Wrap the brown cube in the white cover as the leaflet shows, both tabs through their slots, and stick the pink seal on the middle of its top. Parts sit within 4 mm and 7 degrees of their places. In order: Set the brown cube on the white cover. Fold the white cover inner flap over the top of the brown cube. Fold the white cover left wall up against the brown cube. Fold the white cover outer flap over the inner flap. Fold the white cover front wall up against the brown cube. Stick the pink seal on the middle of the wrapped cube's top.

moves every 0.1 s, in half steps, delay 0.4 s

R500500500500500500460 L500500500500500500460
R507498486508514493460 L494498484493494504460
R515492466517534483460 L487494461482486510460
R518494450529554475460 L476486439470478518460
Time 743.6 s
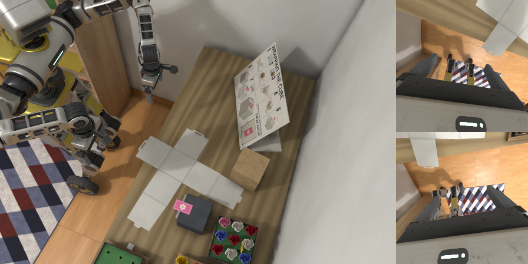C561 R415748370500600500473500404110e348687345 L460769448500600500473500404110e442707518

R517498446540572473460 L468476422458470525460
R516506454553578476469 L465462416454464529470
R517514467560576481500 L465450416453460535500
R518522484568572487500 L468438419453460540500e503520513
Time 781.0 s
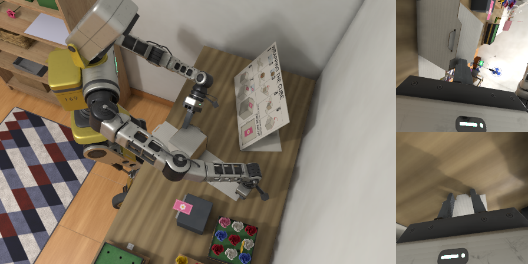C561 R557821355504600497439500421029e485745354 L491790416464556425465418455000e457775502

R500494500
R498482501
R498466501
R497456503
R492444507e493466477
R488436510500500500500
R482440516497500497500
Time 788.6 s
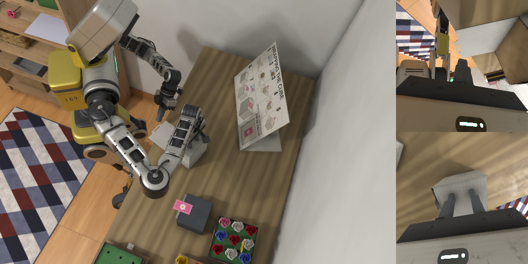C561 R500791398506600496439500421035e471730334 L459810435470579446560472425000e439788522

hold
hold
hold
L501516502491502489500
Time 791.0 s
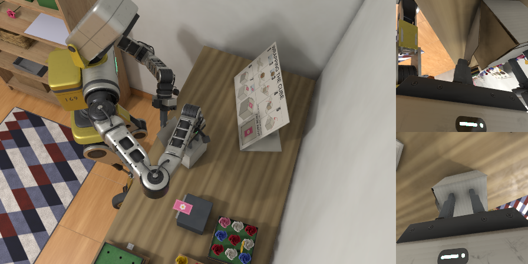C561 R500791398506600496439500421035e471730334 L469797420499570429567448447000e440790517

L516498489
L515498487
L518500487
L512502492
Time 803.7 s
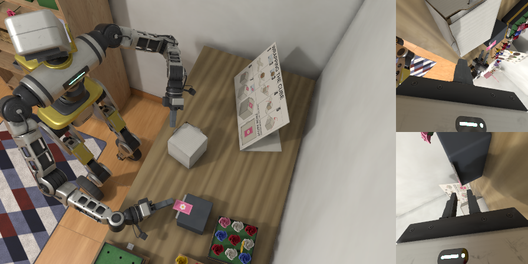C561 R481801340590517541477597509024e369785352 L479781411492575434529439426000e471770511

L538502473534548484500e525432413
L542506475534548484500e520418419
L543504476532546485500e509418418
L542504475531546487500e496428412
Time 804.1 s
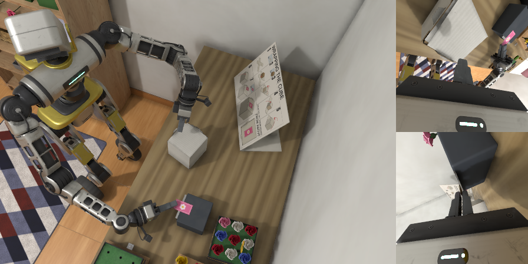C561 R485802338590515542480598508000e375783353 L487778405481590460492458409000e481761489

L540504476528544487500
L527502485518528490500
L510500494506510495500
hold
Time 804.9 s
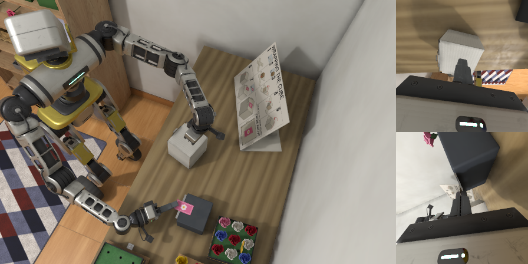C561 R486802338590515542481598507000e376782353 L502779396489599510436500423000e482738457

R475462508
R470454515500502500500
R478454524501502502500
R490456538501504504500
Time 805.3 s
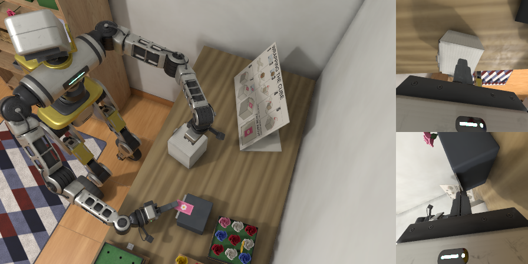C561 R486802338590515542481598507000e376782353 L502780396489599509437500423000e482738457

R497456552501506504500
R505456567504508505500
R513460576507510508500e485492486
R516466584507510508500e498490489
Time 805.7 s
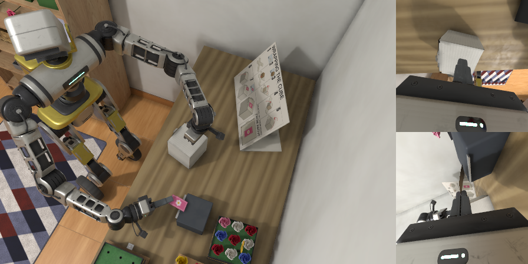C561 R481793341590515541480598508000e367785351 L502780396489599509437500423000e482738458

R516468586507510508500e511500504
R517472591506512510500e526514528
R518476592506512510500
R517480591506512510500
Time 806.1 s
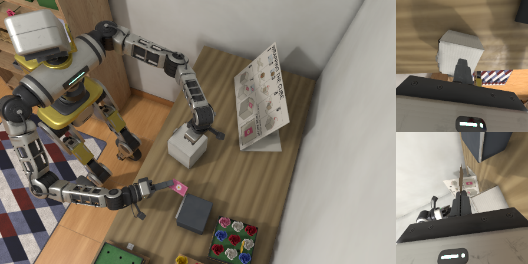C561 R482784355592519535476596511000e361785349 L502780396489599509437500423000e482738458

R517486588506514510500
R517494588505514509500
R517502591505514509500
R517512591505514509500
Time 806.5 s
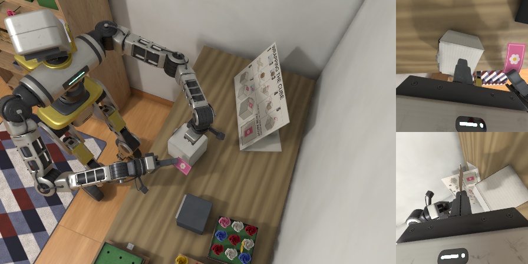C561 R486778375593524529470594518000e366787354 L502780396489599509437500423000e482738458

R516520584505512509500
R509532550502506506500e508508549
R503538516500502503500e492506512
R500532500e489506499
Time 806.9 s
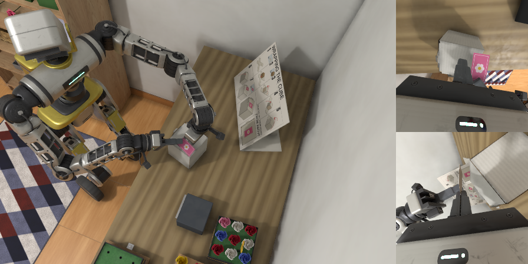C561 R489776395593530521466591525000e376794373 L502780396489599509437500423000e482738458

R500520500
R500510500
hold
hold
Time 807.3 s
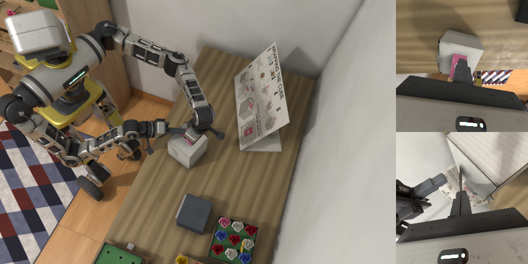C561 R492782407593533516463588529000e378796385 L502780396489599509437500423000e482738458

R496502501500498500500 L488530513500498500500
R491502502500496500500 L475554526
L480548523
R497500500 L489528509
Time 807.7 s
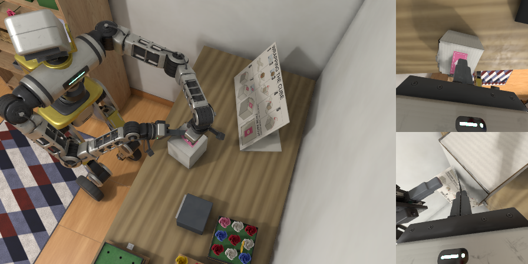C561 R492785407593533516463588529000e377797385 L502780396489599509437500423000e482738458

L494518502
L500514503
L501508502
R502500499500500500512
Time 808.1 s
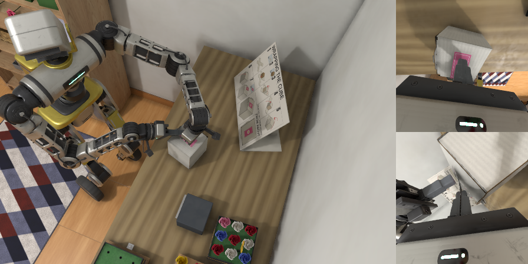C561 R491785408593533518463588528000e376797384 L498788400490599509437500422000e483744463

hold
R500500500
hold
hold
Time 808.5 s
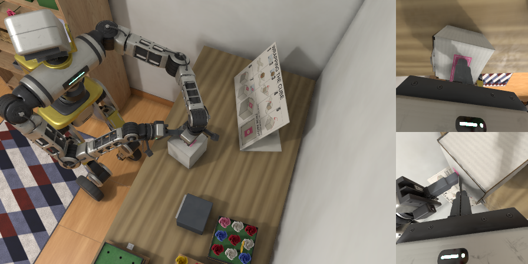C561 R490785407593534518463588528000e376797384 L498790400489599509437500422000e483745464

hold
R499500498
R487494498
R474488494
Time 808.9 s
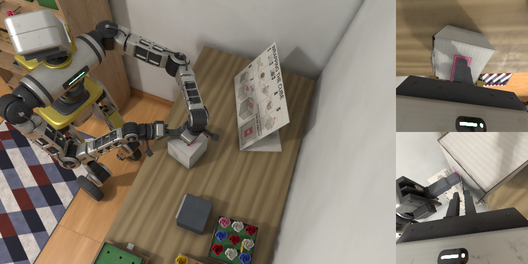C561 R490785407593533518463588528012e376797384 L498790400489599509437500422000e483745464

R452480491
R437474488
R429464487 L498496501
R429456485 L492490507
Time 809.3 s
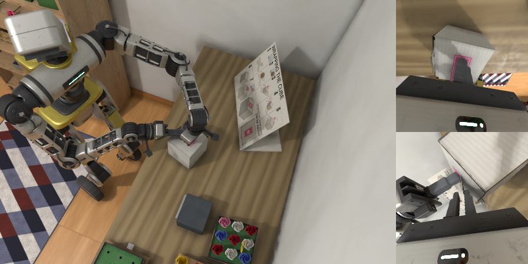C561 R489785407593534518463588528012e375798384 L498790400489599509437500422000e483745464

R436456481e469500474 L474490522497500497500e511490538
R446464480e477498473 L455498536496500495500e515492561
R468478488e489498484 L462508530497500497500
L480514514
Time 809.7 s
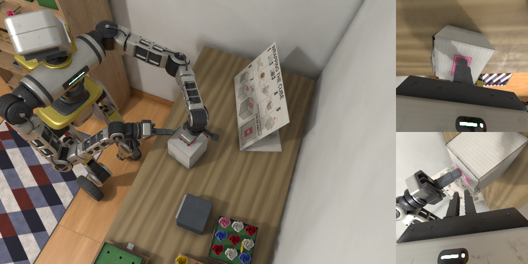C561 R476779405593533518463588528012e367800382 L497790400489599509437500422000e483745464

L495512504
L500504500500500500500
L502498499499500498500
L505492496497500497500
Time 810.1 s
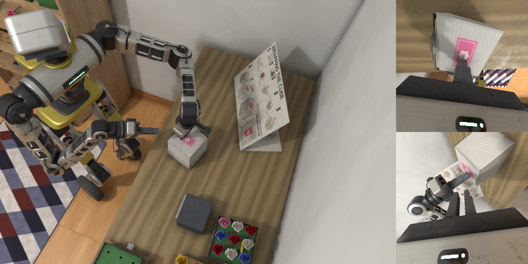C561 R465771401593533518463588528012e361800377 L490789406492599507437500422000e485744473

L516492489496500495500
L524498482495500494500
L518508484496500495500
L508514493497500497500
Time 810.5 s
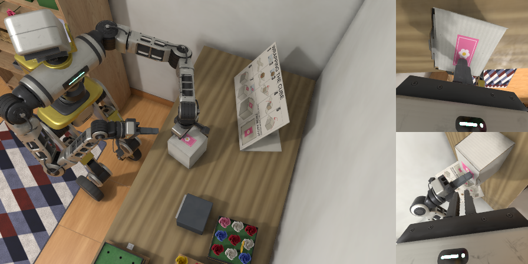C561 R465771401593534518463588528012e361800377 L490790407493600506437500422000e485745474

L502512499497500497500
hold
hold
hold
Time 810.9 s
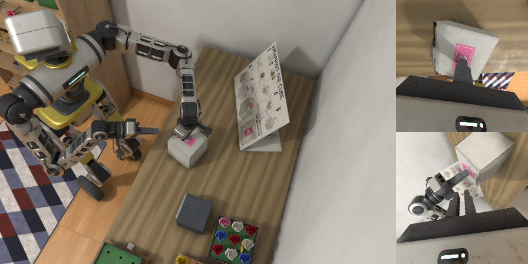C561 R465771401593534518463588528012e362800377 L494790404496600503437500422000e485744473

hold
R502500499
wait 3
R500498497500500500512 L500502500
R499496496500500500524 L500494500
R498496494 L500478500
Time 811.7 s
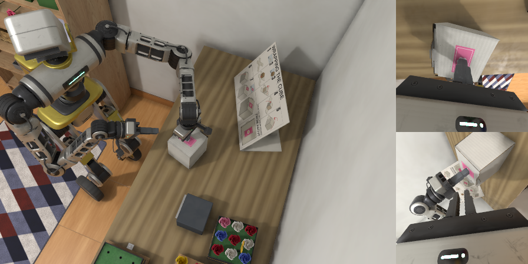C561 R465771401593533518463588528012e362800377 L494791403498600502437500422000e485745473

R496496495500500500512 L500458500500500500540
R496496495 L504442502496500493540
R496496495500500500512 L510430505492500488540
R496494495 L511424507488500486520
R496496495 L510426505490500488500e507456520
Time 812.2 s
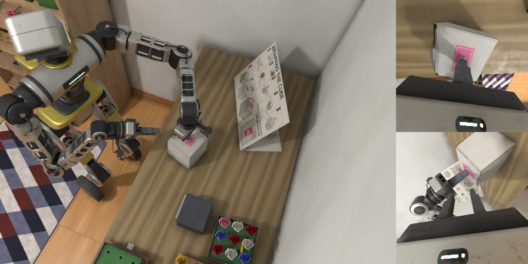C561 R465771400593534518463588528036e362800376 L494789403497600502437500422000e485744473

L505452503493500492500e506456516
R500500500 L501482502e502478509
Le500496500
hold
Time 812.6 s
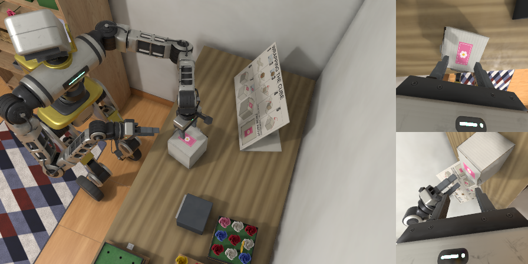C561 R464769399593534518463588528060e362800375 L495774404505600497437500422060e487738475

hold
hold
hold
hold
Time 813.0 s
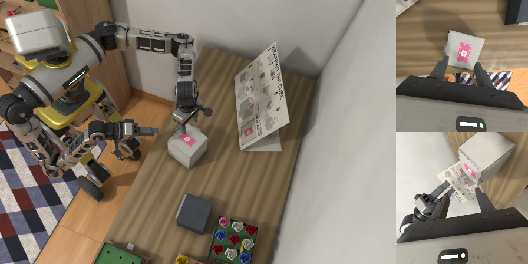C561 R464769399593533518463588528060e361799375 L496767405508599494437500422060e487732477

hold
hold
hold
hold
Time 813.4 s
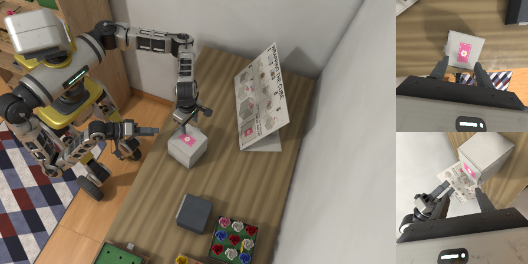C561 R464769399593534518463588528060e361799375 L496768405508599494437500422060e487732477

hold
hold
hold
hold
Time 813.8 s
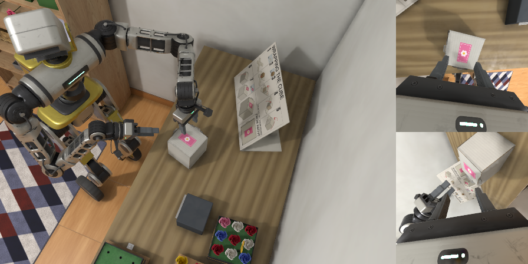C561 R464769399593534518463588528060e361799375 L496768405508599494437500422060e487732477

hold
hold
hold
hold
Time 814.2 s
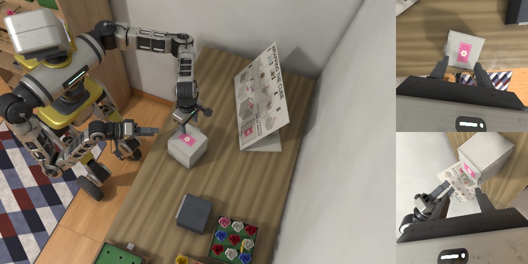C561 R464769399593534518463588528060e361799375 L496768405508599494437500422060e487732477

done
